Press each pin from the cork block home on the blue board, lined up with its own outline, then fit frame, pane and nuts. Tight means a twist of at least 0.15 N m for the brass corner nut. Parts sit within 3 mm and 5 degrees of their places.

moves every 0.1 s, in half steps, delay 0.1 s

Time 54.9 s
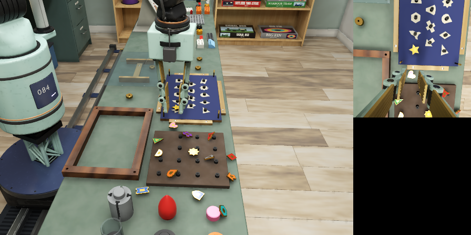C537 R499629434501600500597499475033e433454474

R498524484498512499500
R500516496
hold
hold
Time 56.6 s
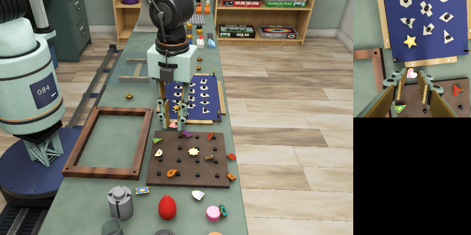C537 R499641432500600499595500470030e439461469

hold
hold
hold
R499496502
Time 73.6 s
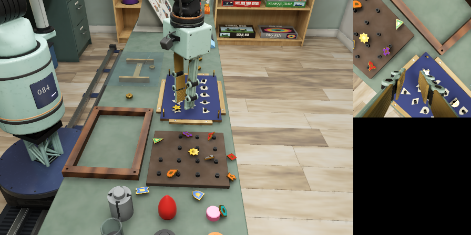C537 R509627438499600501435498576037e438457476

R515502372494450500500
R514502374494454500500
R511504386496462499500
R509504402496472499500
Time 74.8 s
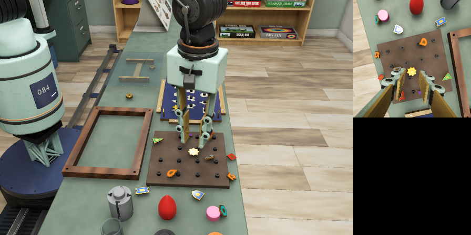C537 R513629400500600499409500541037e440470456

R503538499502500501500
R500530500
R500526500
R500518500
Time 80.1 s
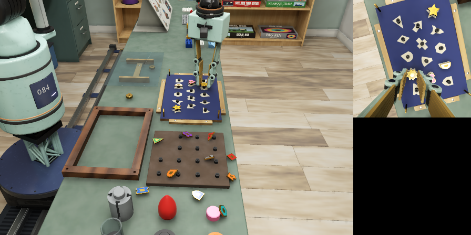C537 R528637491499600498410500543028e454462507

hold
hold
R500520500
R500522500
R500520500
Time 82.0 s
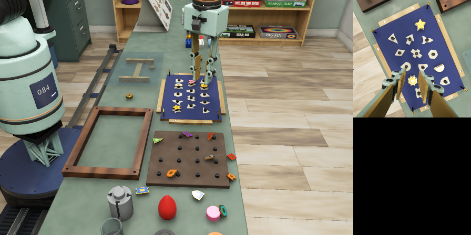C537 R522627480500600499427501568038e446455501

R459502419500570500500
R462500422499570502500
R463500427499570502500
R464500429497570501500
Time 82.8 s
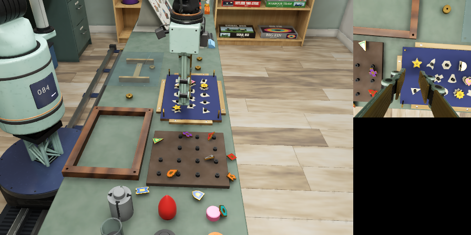C537 R506627447500600500526500596038e437454481

R464502429497568501500
R463500427497570501500
R460500422499570502500
R460500417499568502500
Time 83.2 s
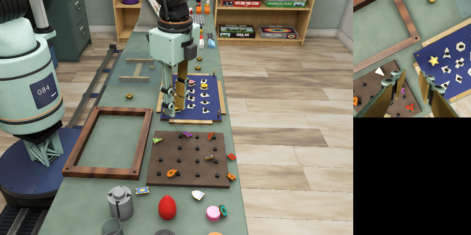C537 R498627431499600501572500570038e432455472

R459502414497564501500
R459502419497556501500
R469504438497538501500
R481508462497520501500
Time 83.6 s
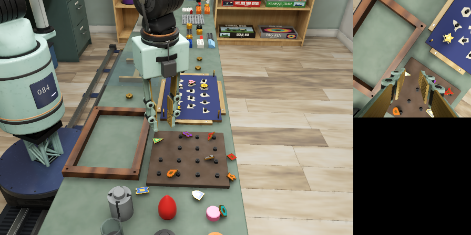C537 R490628413500600502594500534038e427456461

R491506485
R497504497
hold
hold
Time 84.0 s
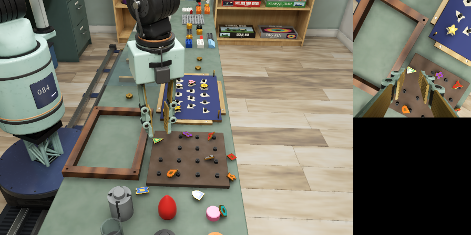C537 R489629411499600501595501532038e427457460

R500514500
R500528500
R500536500
R500532500498500499500
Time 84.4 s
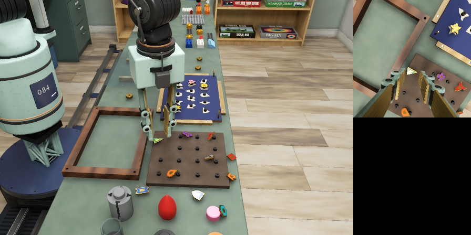C537 R489634411499600501595501532038e429459459

R501524498
R501518498
hold
R500502500
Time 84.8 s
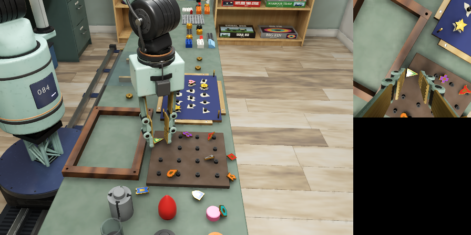C537 R489638411499600500595501532038e431462457

hold
R500500500500500500462
hold
hold
hold
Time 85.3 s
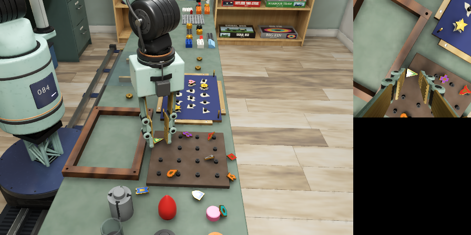C537 R489638411499600500595501532031e431461458

hold
hold
R500496500
R500490500
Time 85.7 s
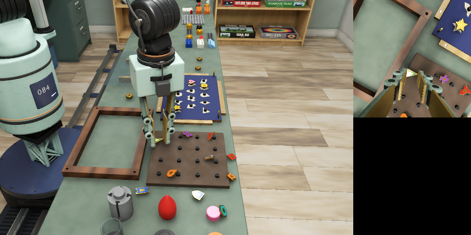C537 R489638411499600500595501532029e431461458

R500480500
R500468500
R500466500
R500472500
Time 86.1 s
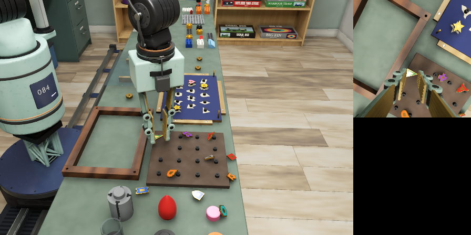C537 R489632411499600500595501532029e428458460

R500484500
hold
hold
hold
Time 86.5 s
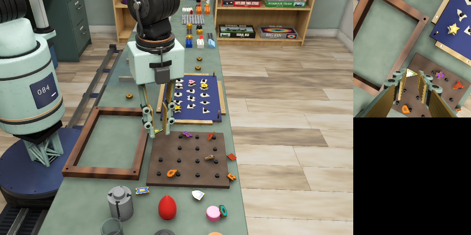C537 R489629411499600500595501532029e427457460

hold
R510490513500494500500
R522482526500486500500
R540486546500468500500
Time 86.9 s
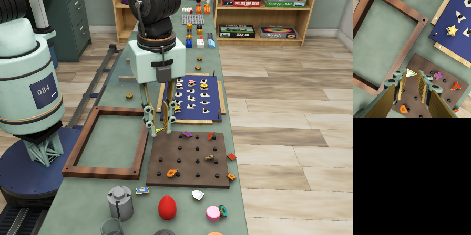C537 R491627414499600500593501537029e428456463

R553496560500448500500
R558500564500436500500
R555498561501434498500
R552500558503434497500
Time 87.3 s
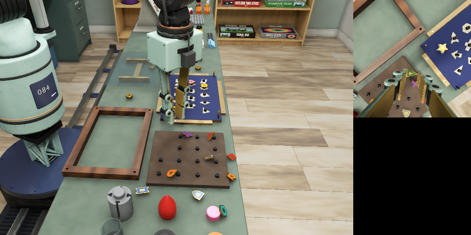C537 R503627427499600498568502574029e434457471

R549500554503434499500
R549502554503434499500
R548500556503434499500
R552500558503432499500
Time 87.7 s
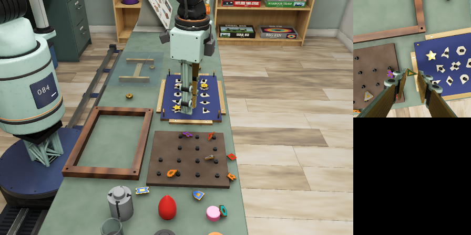C537 R514627440499600499523501597029e440458478

R553502560501434498500
R555510561501438498500
R552518558501446496500
R534528538503468497500
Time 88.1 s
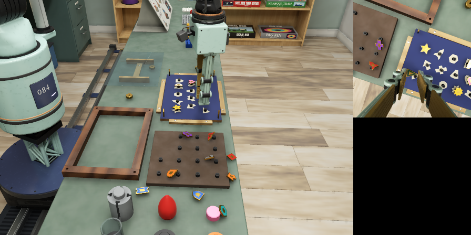C537 R525629453499600499476501597029e448462486

R513530516503488497500
R501520503
R498508499501500498500
hold
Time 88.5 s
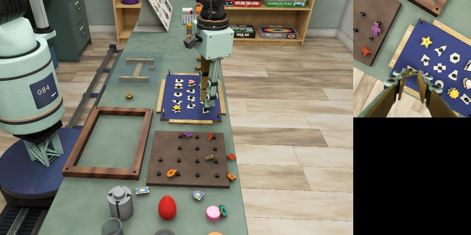C537 R527633455500600500470500595029e450464485

hold
R500510500
R500518500500502500500
R501520498
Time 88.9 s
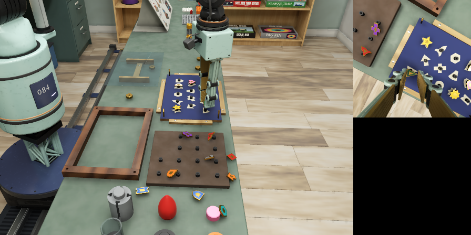C537 R527635455500600500471500596029e451465485

R498514499
R500512500
R500516500
R500520500
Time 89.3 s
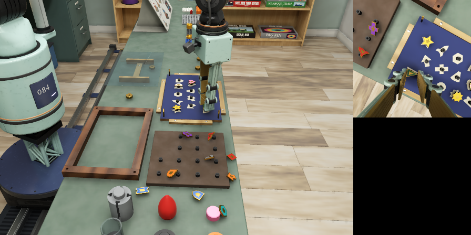C537 R527637455500600500471500596029e452466485

R500520500
R500516500
hold
hold
R500508500
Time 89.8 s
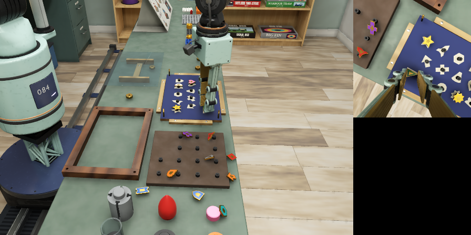C537 R527638455500600500471500596029e452467485

R500504500501500498510
R500502500501500498507
hold
hold
R500496500
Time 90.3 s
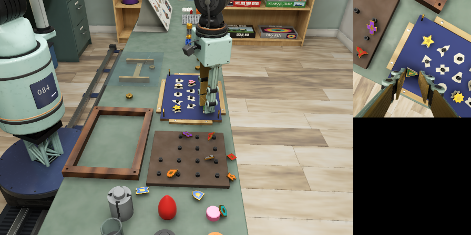C537 R527638455501600500471500596036e452467484

R500478500
R497460492499500502500
R485448464498504506500
R471454432500510511500
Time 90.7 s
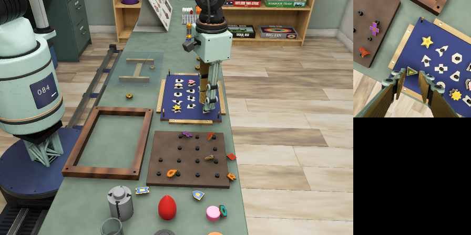C537 R526632453500600499471501596036e448463484

R457472403498514516500
R453492386497516518500
R454502389497516518500
R457504403496512516500
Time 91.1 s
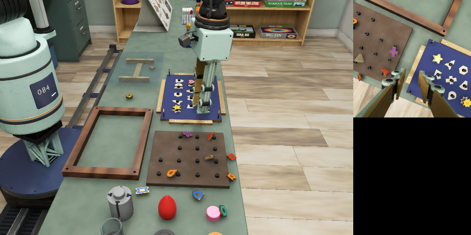C537 R518627432490599499482499598036e447467472

R470508434494508510500
R482512460495504507500
R490510483
R496504494
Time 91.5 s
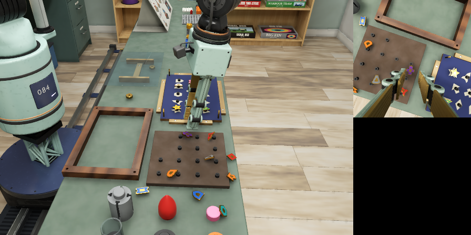C537 R512629419483599499487499599036e447470466

hold
hold
R498516499
R496528499499500502500
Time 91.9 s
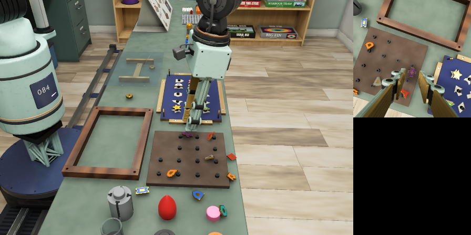C537 R512629419483599498487500599036e448471467

R494536498
R494532500
R496526500
R497516501
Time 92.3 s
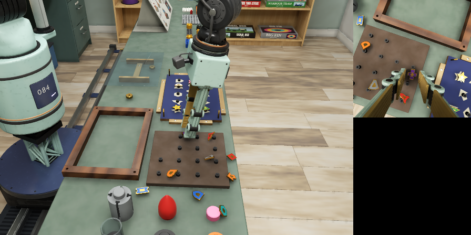C537 R510636419482598498487500599036e450474465

R498508499
hold
hold
R500498500500500500463
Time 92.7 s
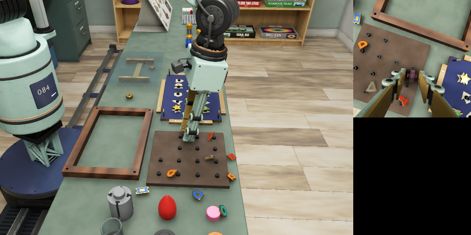C537 R510638419482598498487500599036e450475465

hold
hold
hold
hold
hold
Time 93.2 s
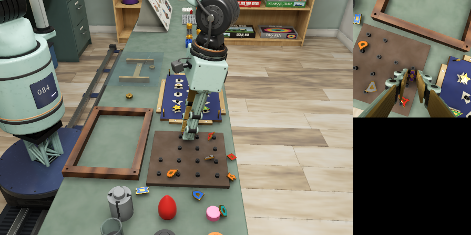C537 R510638419482598498487500599025e450474465

hold
R502494501
R502484501
R502472501
R503466499
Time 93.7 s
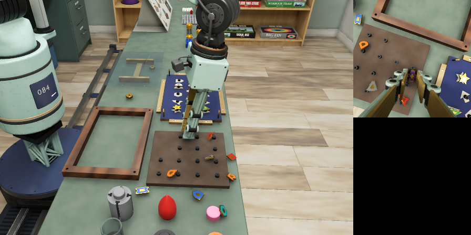C537 R510635419482598498487500599024e449473466

R502468501
R500478500
R500490500
hold
